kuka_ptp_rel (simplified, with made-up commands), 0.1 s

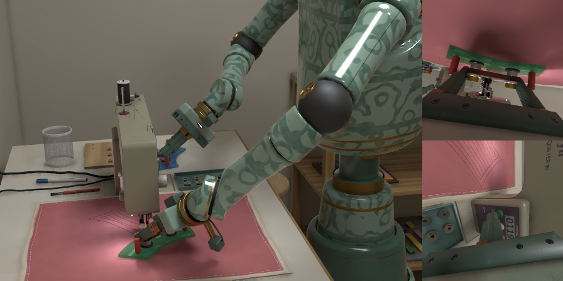R joints 32 40 -74 110 7 -73 9, 457 -151 99, 78 9 -62, 62 8 78, 0. L joints 58 37 -103 68 4 14 -130, 523 152 35, 46 -67 -58, 83 56 1, 94. Torso joints 400. Base. Camera 681 1482 696, -19 -92 -33, -98 21 -2

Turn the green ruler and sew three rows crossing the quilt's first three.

R: PTP_REL {A1 0.04, A2 -0.08, A3 0.00, A4 -0.09, A5 0.06, A6 -0.01, A7 -0.04}
L: PTP_REL {A1 0.20, A2 -0.34, A3 -0.26, A4 -0.92, A5 -0.18, A6 0.74, A7 0.11}
L: GRIP(86.0)
